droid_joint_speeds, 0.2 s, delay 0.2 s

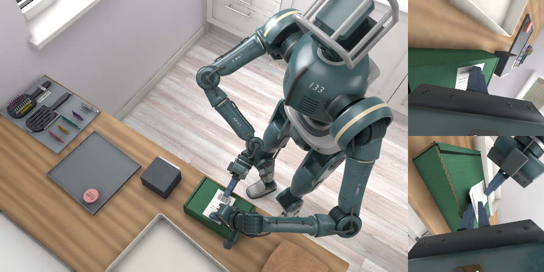R joints 69 5 -122 101 -10 -68 19, 429 110 94, 77 46 -45, 39 24 89, 10. L joints 22 36 -29 94 66 -61 51, 514 163 90, 36 -58 -73, 37 -63 68, 0. Torso joints 495. Base. Camera 737 543 1380, -23 -46 -86, -90 44 0

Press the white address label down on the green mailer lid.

[0.00, 0.00, 0.00, 0.00, 0.00, 0.00, 0.00, 0.91, 0.00, 0.00, 0.00, 0.00, 0.00, 0.00, 0.00, 1.00, 0.000, 0.000, 0.000, 0.00]
